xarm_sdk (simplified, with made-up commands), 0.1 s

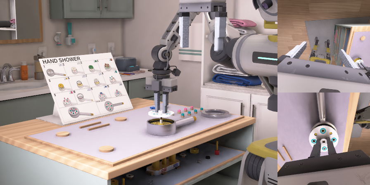R 145 -463 97, 0 0 -100, -40 91 0, 21. L 401 44 378, 0 0 -100, 0 -100 0, 110. Base. Camera 1066 803 442, -54 -83 -18, -84 54 0
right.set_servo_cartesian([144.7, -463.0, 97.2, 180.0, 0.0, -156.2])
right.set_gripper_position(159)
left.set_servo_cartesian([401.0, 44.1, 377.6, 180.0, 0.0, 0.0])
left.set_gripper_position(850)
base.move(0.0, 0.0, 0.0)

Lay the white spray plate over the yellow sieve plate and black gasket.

right.set_servo_cartesian([145.3, -462.2, 85.2, 179.8, -0.1, -156.3])
right.set_gripper_position(80)
left.set_servo_cartesian([401.2, 43.8, 377.5, 180.0, 0.0, 0.0])
